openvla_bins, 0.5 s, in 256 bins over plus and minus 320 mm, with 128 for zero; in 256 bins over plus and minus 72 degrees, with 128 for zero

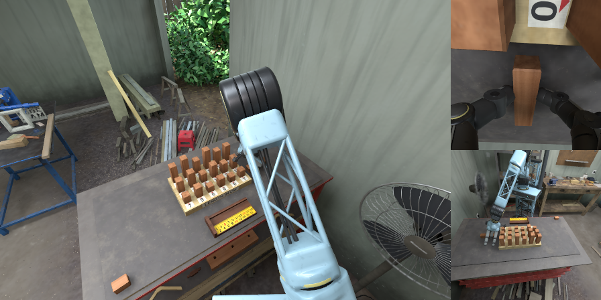R 157 74 1101, 29 59 75, -53 -56 64, 25, tips 0 -26 175, 30 109 169, 0 22 177, -30 111 168. Base. Camera 823, 0 -76 -65

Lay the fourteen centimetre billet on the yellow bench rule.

122 112 97 132 145 158 17 128 128 128 128 125 130 128 128 128 128 125 130 128 128 128
